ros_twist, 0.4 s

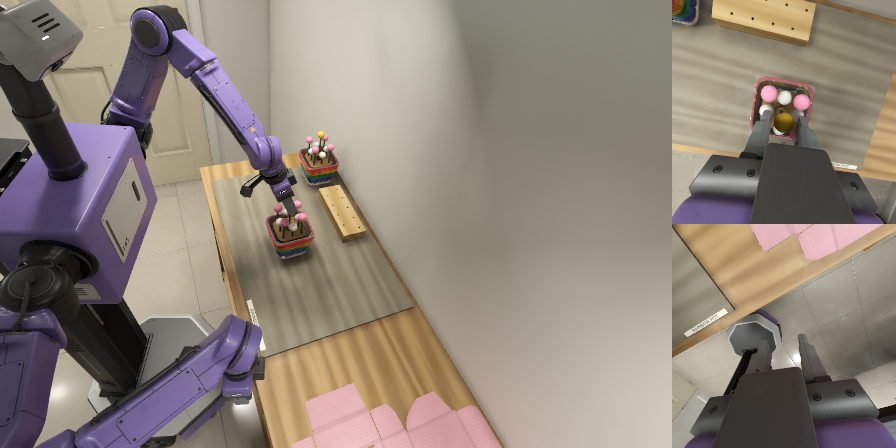R 409 -344 191, 0 0 -100, 2 -100 0, 40. L 492 158 217, 31 11 -94, 34 -94 0, 36. Base. Camera 485 -606 989, 13 66 -74, 99 -7 12

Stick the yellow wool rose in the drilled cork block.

right_twist: {linear: {x: 0.000, y: 0.000, z: 0.000}, angular: {x: 0.00, y: 0.00, z: 0.00}}
right_gripper: {position: 0.040}
left_twist: {linear: {x: -0.003, y: 0.000, z: 0.038}, angular: {x: 0.00, y: 0.00, z: 0.00}}
left_gripper: {position: 0.036}
cmd_vel: {linear: {x: 0.000, y: 0.000}, angular: {z: 0.000}}
